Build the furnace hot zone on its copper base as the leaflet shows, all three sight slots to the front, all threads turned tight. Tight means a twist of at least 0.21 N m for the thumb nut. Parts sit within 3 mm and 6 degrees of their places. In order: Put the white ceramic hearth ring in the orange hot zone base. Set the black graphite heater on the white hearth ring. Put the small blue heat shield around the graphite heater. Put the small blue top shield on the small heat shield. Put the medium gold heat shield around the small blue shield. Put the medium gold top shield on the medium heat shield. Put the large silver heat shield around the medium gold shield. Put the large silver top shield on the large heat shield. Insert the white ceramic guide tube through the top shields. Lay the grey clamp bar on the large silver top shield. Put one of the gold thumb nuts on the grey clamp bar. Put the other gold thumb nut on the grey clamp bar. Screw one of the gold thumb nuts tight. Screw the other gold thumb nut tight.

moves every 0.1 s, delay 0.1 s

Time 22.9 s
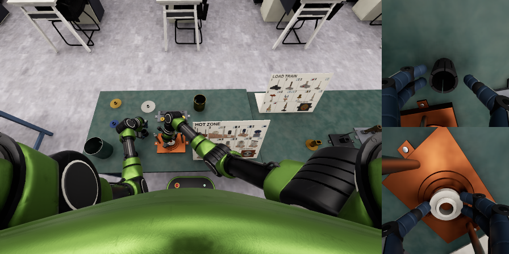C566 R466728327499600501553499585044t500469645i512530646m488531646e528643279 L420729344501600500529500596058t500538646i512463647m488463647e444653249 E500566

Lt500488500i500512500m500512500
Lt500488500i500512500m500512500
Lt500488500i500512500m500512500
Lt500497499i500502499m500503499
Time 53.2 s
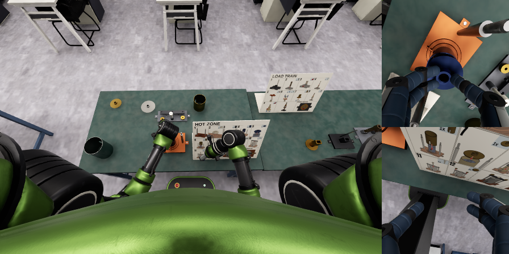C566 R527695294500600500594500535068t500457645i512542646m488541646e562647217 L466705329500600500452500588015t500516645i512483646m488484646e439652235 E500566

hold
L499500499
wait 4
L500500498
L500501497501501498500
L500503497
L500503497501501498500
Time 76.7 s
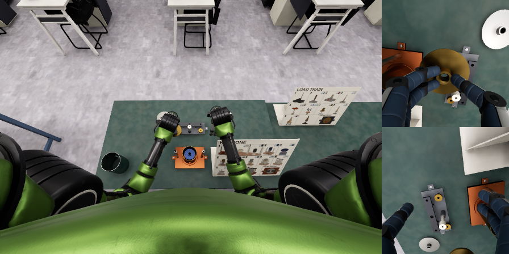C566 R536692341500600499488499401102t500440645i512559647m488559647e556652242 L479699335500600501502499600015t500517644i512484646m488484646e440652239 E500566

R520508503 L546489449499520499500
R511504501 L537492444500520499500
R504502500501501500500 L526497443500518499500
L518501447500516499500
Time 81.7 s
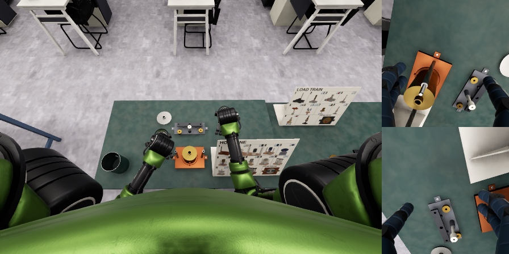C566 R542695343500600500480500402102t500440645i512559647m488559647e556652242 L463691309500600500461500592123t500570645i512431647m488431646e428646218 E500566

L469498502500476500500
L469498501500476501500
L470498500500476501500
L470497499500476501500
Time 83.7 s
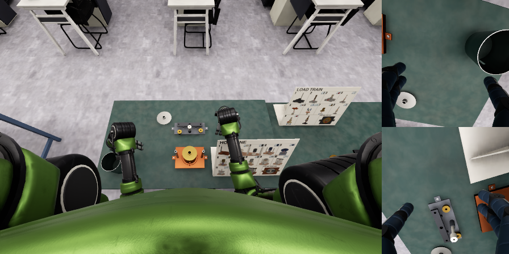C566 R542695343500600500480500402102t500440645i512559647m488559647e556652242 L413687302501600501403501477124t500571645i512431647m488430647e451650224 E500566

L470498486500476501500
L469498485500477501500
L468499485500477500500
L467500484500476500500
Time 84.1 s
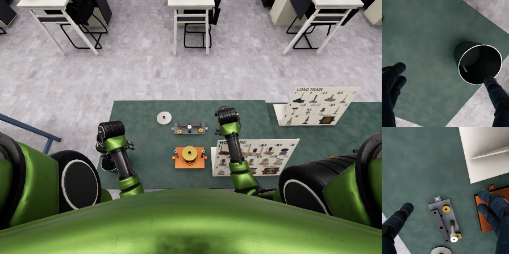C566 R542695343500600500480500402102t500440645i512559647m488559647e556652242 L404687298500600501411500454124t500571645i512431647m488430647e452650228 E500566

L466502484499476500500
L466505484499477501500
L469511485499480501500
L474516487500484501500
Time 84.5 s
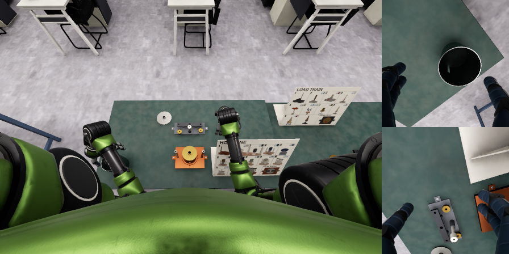C566 R542695343500600500480500402102t500440645i512559647m488559647e556652242 L391688292500600500429501429124t500571645i512431647m488430647e452652237 E500566

L483520491500489500500
L491519495
L497514497
L500507499500499501500
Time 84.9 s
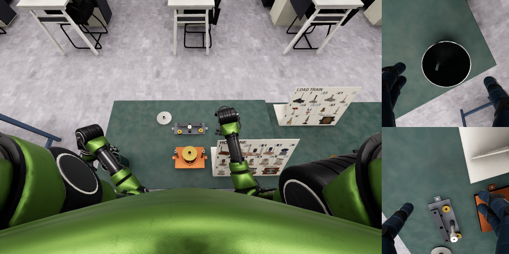C566 R542695343500600500480500402102t500440645i512559647m488559647e556652242 L386694290501600500439501421124t500571645i512431647m488430647e452652239 E500566

hold
hold
hold
L500508498
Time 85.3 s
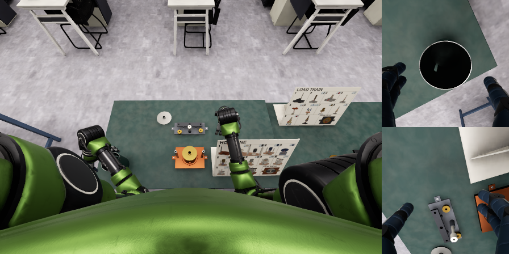C566 R542695343500600500480500402102t500440645i512559647m488559647e556652242 L386696290500600500439500421124t500571645i512431647m488430647e452652238 E500566

L500518497
L500527497
L500530498
L500527498
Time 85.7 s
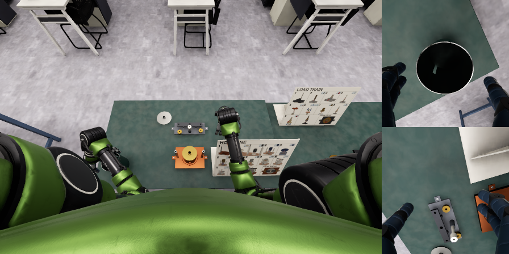C566 R542695343500600500480500402102t500440645i512559647m488559647e556652242 L385702289500600500439500421124t500571645i512431647m488430647e452652238 E500566

L500522498
L500513499
L500506499
hold
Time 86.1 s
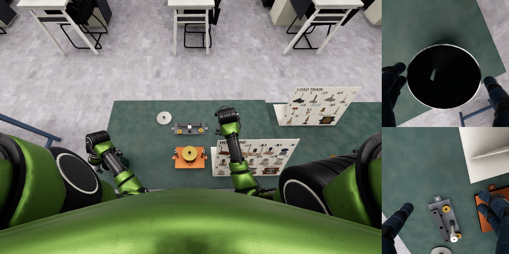C566 R542695343500600500480500402102t500440645i512559647m488559647e556652242 L385709289500600500439500421124t500571645i512431647m488430647e453652238 E500566

Lt500496500i500504500m500504500
Lt500488500i500512500m500512500
Lt500488500i500512500
Lt500489500i500511500m500511500
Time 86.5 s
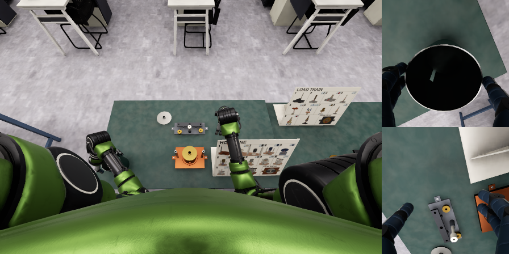C566 R542695343500600500480500402102t500440645i512559647m488559647e556652242 L385709289500600500439500421108t500563646i512438647m488438647e453652238 E500566

Lt500500501i500500501m500499501
Lt500490502i500508502m500507502
Lt500478502i500517502m500516502
Lt500473501i500521502m500521502
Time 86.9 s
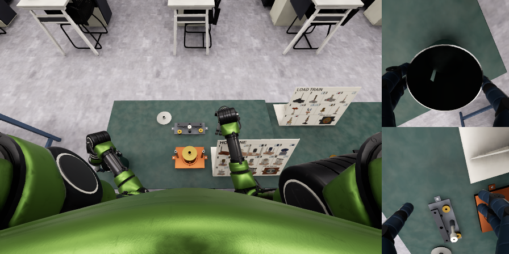C566 R542695343500600500480500402102t500440645i512559647m488559647e556652242 L385709289500600500439500421101t500559646i512441647m488440647e453652238 E500566

Lt500473500i500524501m500523501
Lt500472500
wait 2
L500489499
L500477499
L500462499
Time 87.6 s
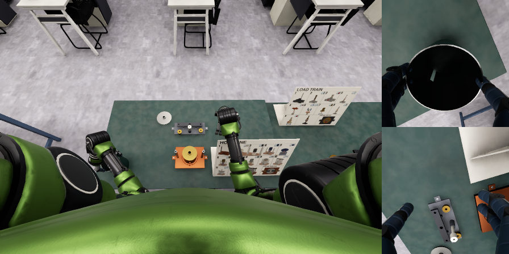C566 R542695343500600500480500402102t500440645i512559647m488559647e556652242 L385707289500600500439500421100t500558646i512441647m488441647e453652237 E500566

L503454502501500500500
L515466516506498500500
L528486532512496500500
L539504543516493499500
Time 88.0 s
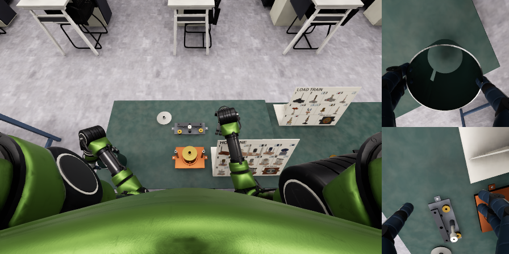C566 R542695343500600500480500402102t500440645i512559647m488559647e556652242 L389696294499600506440504420100t500558646i512441647m488441647e452652237 E500566

L543511547518491497500
L545512548519488496500
L546511548519486494500
L548508547519483493500
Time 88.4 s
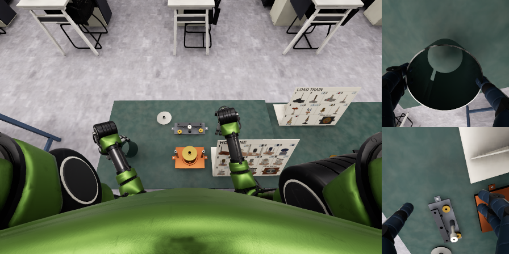C566 R542695343500600500480500402102t500440645i512559647m488559647e556652242 L403700311500597526451523416100t500558646i512441647m488441648e451652234 E500566

L549505546518481492500
L550501543516478490500
L549498541515477489500
L550494538513475488500
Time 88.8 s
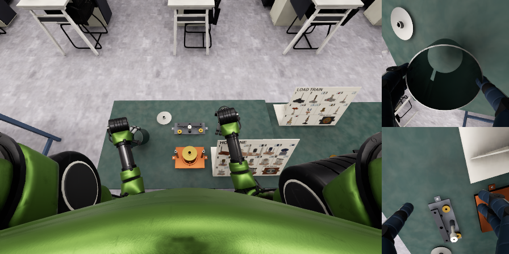C566 R542695343500600500480500402102t500440645i512559647m488559647e556652242 L419701327500590544475542413100t500558646i512441647m488441648e448652235 E500566

L550491536511473487500
L552488534509471485500
L553485531506469484500
L554481527504468484500
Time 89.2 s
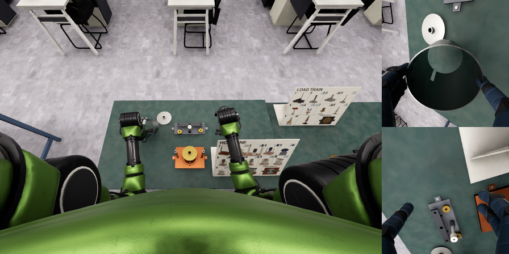C566 R542695343500600500480500402102t500440645i512559647m488559647e556652242 L436698339497585553511553416100t500558646i512441647m488441647e445652239 E500566

L554478522501467484500
L554475516499467485500
L553473510496466485500
L552470504494466486500
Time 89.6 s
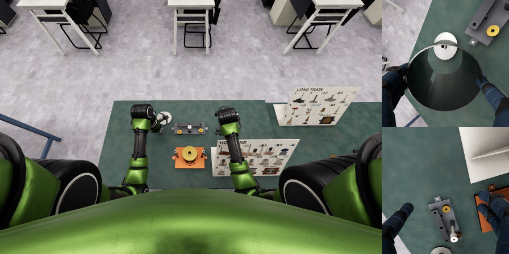C566 R542695342500600500480500402102t500440645i512559647m488559647e556652241 L452692345491586551545549425100t500558646i512441647m488441647e444653244 E500566

L551468499493467486500
L550467492492467487500
L548466486491467488500
L546466478490466489500
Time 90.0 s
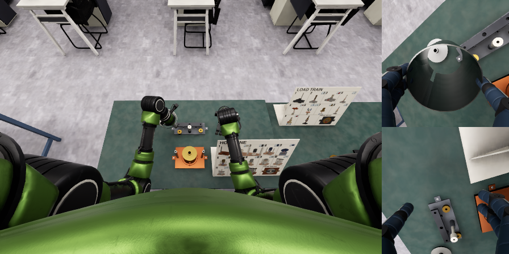C566 R542695342500600500480500402102t500440645i512559647m488559647e556652241 L470681344486592537580532450100t500558646i512441647m488441647e446652252 E500566

L544466473489466490500
L541469467489466491500
L539471463489466491500
L536474458490466491500
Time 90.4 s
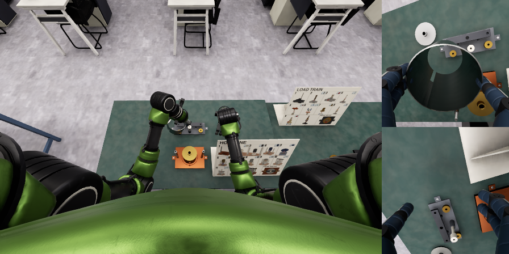C566 R542695342500600500480500402102t500440645i512559647m488559647e556652241 L484671334485597519597518483100t500558646i512441647m488441647e447652254 E500566

L532477455491466491500
L527481453492467491500
L523486452493468492500
L518491454495469492500
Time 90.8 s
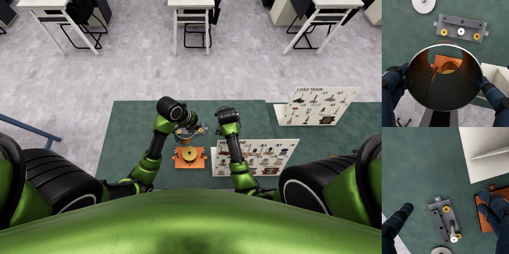C566 R542695342500600500480500402102t500440645i512559647m488559647e556652241 L494665319491599504598508520100t500558646i512441647m488441647e445653249 E500566

L513496456497471492500
L507503460498475493500
L503510465500479494500
L500517476500486496500
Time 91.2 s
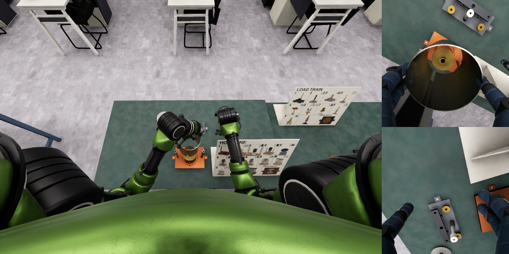C566 R542695343500600500480500402102t500440645i512559647m488559647e556652242 L498665305498600500587502549100t500558646i512441647m488441647e437652238 E500566

L499521487
L499516496
hold
hold
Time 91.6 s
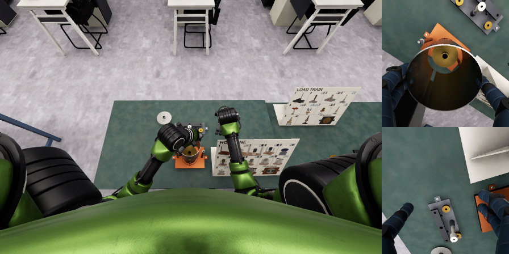C566 R542695343500600500480500402102t500440645i512559647m488559647e556652242 L498671303500600500584500554100t500558646i512441647m488441647e433651233 E500566

hold
L500498498
hold
hold
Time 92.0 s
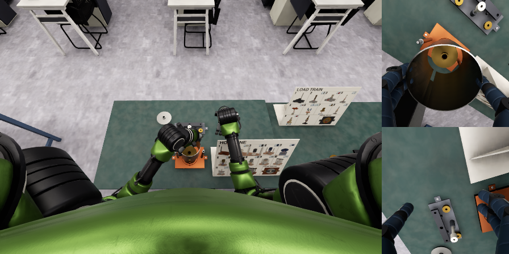C566 R542695343500600500480500402102t500440645i512559647m488559647e556652242 L498672302500600500584500554100t500558646i512441647m488441647e432651233 E500566

hold
L500499499
hold
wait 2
L499508498
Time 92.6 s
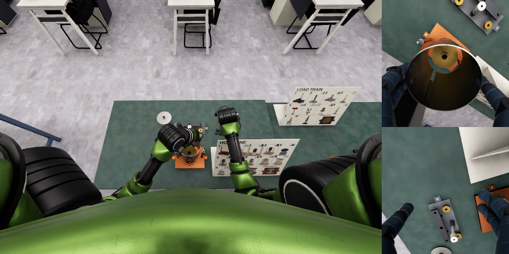C566 R542695343500600500480500402102t500440645i512559647m488559647e556652242 L498672302500600500584500554100t500558646i512441647m488441647e432651233 E500566

L498519499
L498531499
L499537499
L500540499501499500500
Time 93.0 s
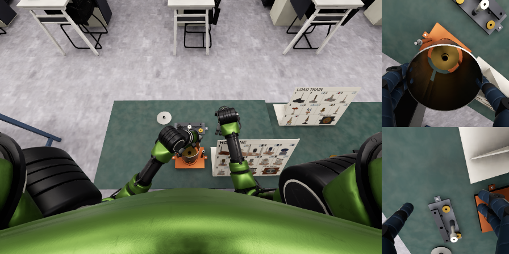C566 R542695343500600500480500402102t500440645i512559647m488559647e556652242 L498677302500600500584500554100t500558646i512441647m488441647e431650231 E500566

L500541499
L499541498
L500538498
L499531498
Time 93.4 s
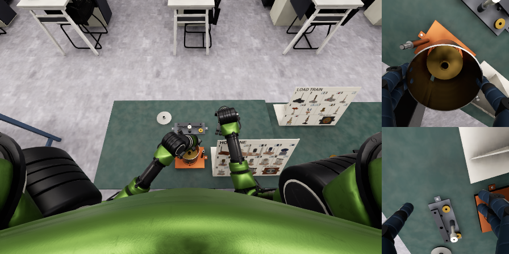C566 R542695343500600500480500402102t500440645i512559647m488559647e556652242 L498692303500600500584500555100t500558646i512441647m488441647e428649228 E500566

L500522499
L500512499
hold
hold
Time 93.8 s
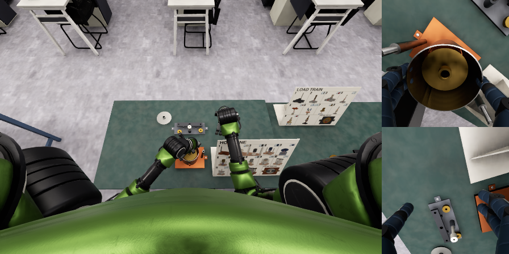C566 R542695343500600500480500402102t500440645i512559647m488559647e556652242 L498701302500600500584500555100t500558646i512441647m488441647e427649227 E500566

hold
hold
L500500499500501500500
L500501499
L501502500
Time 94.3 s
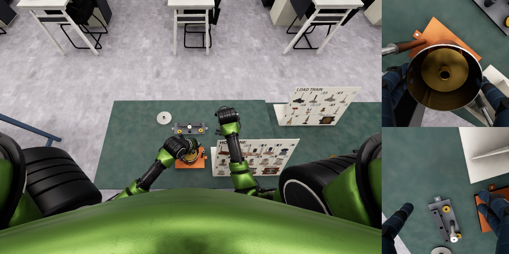C566 R542695343500600500480500402102t500440645i512559647m488559647e556652242 L498702302500600500584500554100t500558646i512441647m488441647e427649227 E500566

L501503499
L500503499
L500503499
L500503499
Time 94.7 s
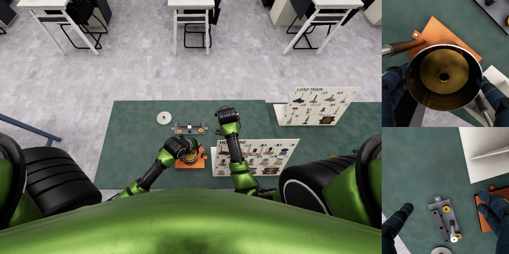C566 R542695343500600500480500402102t500440645i512559647m488559647e556652242 L498704303500600500584500554100t500558646i512441647m488441647e427649227 E500566

L500504499
L500504499
L500504499
hold
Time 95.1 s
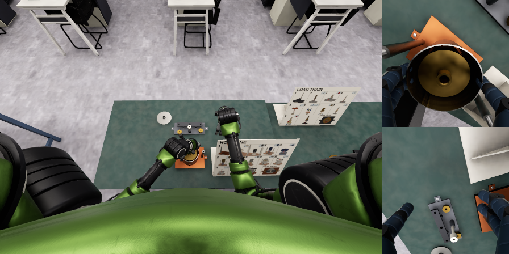C566 R542695343500600500480500402102t500440645i512559647m488559647e556652242 L498705303500600500584500554100t500558646i512441647m488440647e428649227 E500566

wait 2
Lt500486501i500512501m500512501
L500499499t500499500i500500501m500500501
L500498499t500501500i500499500m500499500
Lt500503500i500498500m500498500
L499497499t500503500i500497500m500497500
L499496499t500509500i500492500m500492500
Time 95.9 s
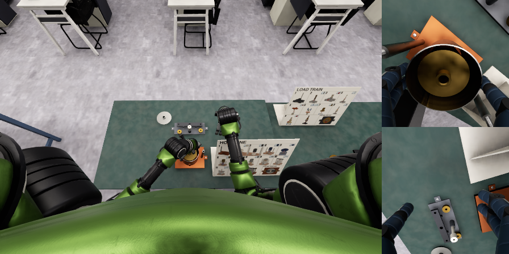C566 R542695343500600500480500402102t500440645i512559647m488559647e556652242 L498705303500600500584500554106t500561646i512438647m488437647e428649227 E500566

L500490499t500509500
L500481499t500498500i500504500m500504500
L500469499t500489500i500511500m500511500
L499459500i500511499m500510499
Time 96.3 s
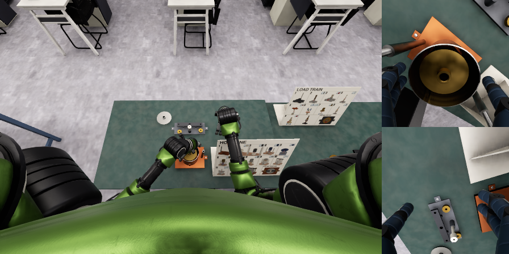C566 R542695343500600500480500402102t500440645i512559647m488559647e556652242 L498701303500600500584500554113t500565646i512435647m488435648e428649227 E500566

L496451506500498500500t500490499i500510499m500509499
L490449514500494500500t500490499i500511499m500510499
L481462528500488500500t500489500i500512500m500511500
L472480542500483500500t500488500i500513500m500512500
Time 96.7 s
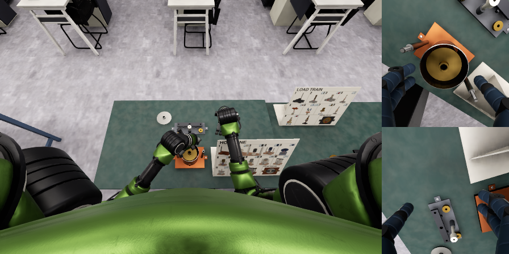C566 R542695343500600500480500402102t500440645i512559647m488559647e556652242 L496685306500600500582499557085t500551645i512449646m488448646e431650229 E500566

L466500550499481500500t500488500i500513500m500512500
L464513554500481501500t500488500i500512500m500512500
L464520554500482501500t500488500i500512500m500512500
L465524554501482501500t500490500i500510500m500512500
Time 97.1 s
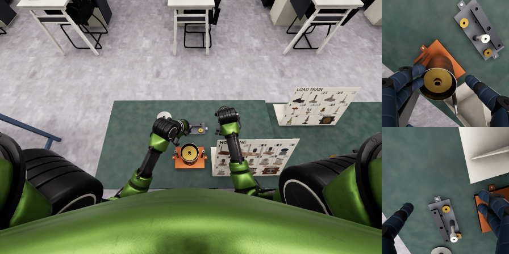C566 R542695343500600500480500402102t500440645i512559647m488559647e556652242 L485685322501600499568500573056t500537646i512464646m488462647e439652235 E500566

L465525553501483501500t500495500i500505500m500505500
L465525553501485501500t500497500i500504500m500505500
L464525553501486500500t500496499i500502500m500502500
L464525553501487500500t500491498i500506499m500506499
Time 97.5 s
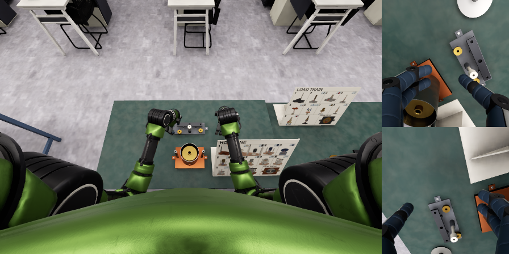C566 R542695343500600500480500402102t500440645i512559647m488559647e556652242 L473693341500600499553500585041t500529646i512472646m488471647e444653245 E500566

L465525553501488500500t500497500i500502500m500502500
L465525553501489501500t500502500i500500501
L466528552501490501500t500504501i500498501
L467531550501491501500
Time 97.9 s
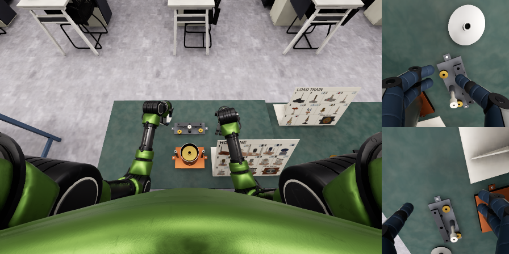C566 R542695343500600500480500402102t500440645i512559647m488559647e556652242 L461702358501600499540500592035t500526645i512474647m488473647e445652259 E500566

L470537545501492501500
L474542538501494501500t500501500
L482545526501496500500
L490543514
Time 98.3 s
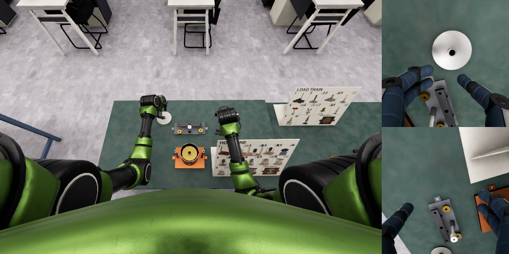C566 R542695342500600500480500402102t500440645i512559647m488559647e556652241 L451714373500600499532501595037t500528645i512473647m488473647e444649272 E500566

L496536505501499500500
L499527500
L501516499
hold
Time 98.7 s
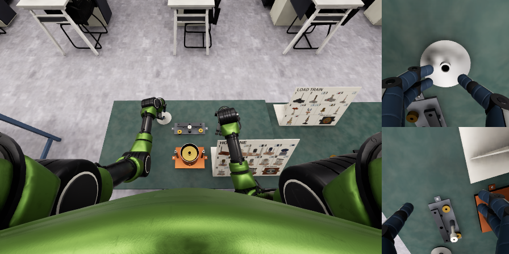C566 R542695342500600500480500402102t500440645i512559647m488559647e556652241 L449726376500600499531500595038t500528645i512473647m488473647e444648276 E500566

hold
hold
L500500499
hold
L500504500
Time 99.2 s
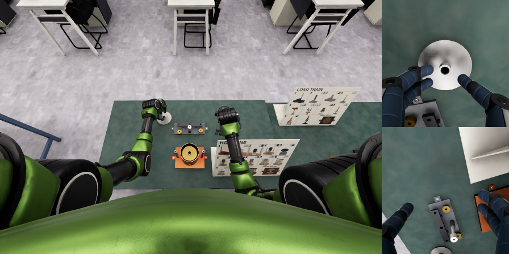C566 R542695342500600500480500402102t500440645i512559647m488559647e556652241 L450727376500600500531500595038t500528645i512473647m488473647e444648276 E500566

L500511501500499501500
L500516502
L500517501
L500512500
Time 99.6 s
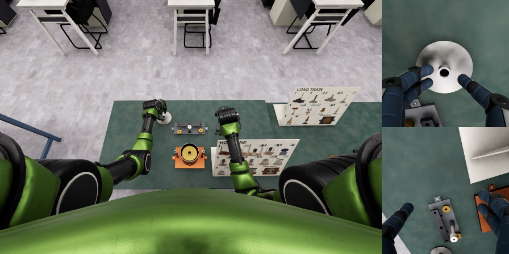C566 R542695342500600500480500402102t500440645i512559647m488559647e556652241 L450731377500600500530500595038t500528645i512473647m488473647e444647278 E500566

hold
L500502499
hold
Lt500492500i500509500m500508500
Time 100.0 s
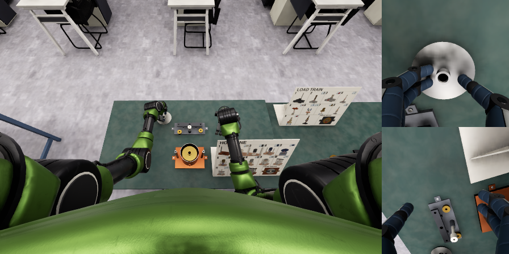C566 R542695342500600500480500402102t500440645i512559647m488559647e556652241 L450734377499600500530500595038t500528645i512473647m488473647e444647279 E500566

Lt500488500i500513500m500512500
Lt500488500i500513500m500512500
Lt500494500i500502499m500505500
Lt500499499i500501499m500501499
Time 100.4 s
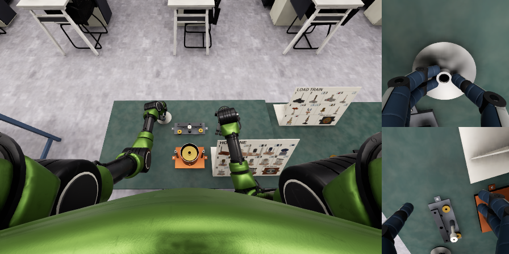C566 R542695342500600500480500402102t500440645i512559647m488559647e556652241 L450734377499600500530500595017t500517646i512484647m488483647e444647279 E500566

Lt500496497i500504497m500503497
Lt500494496i500506497m500505497
Lt500494497i500505498
Lt500493498i500506499m500506499
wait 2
Lt500493498m500506498
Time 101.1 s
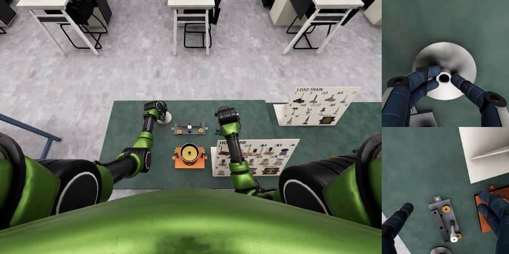C566 R542695342500600500480500402102t500440645i512559647m488559647e556652241 L450734377499600500530500595015t500517645i512485646m488484646e444647279 E500566

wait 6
L501489498
L503480496
L509469489500502500500
L517463481500504500500
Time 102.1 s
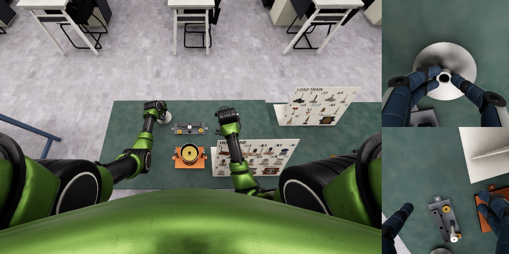C566 R542695342500600500480500402102t500440645i512559647m488559647e556652241 L450730376499600500530500595015t500517645i512485646m488484646e445648276 E500566

L526460470500507500500
L533460463500510500500
L538462457500512499500
L541464455500513499500
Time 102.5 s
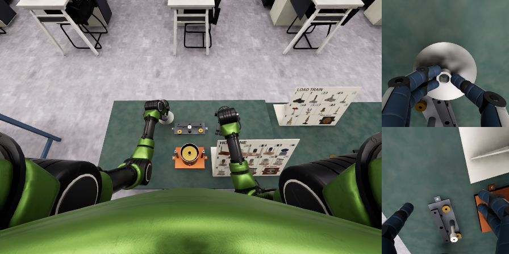C566 R542695342500600500480500402102t500440645i512559647m488559647e556652241 L457719368499600500537500593015t500517645i512485646m488484646e446651266 E500566

L542465453499514500500
L542466453499514500500
L541467452499515500500
L540468451499516499500
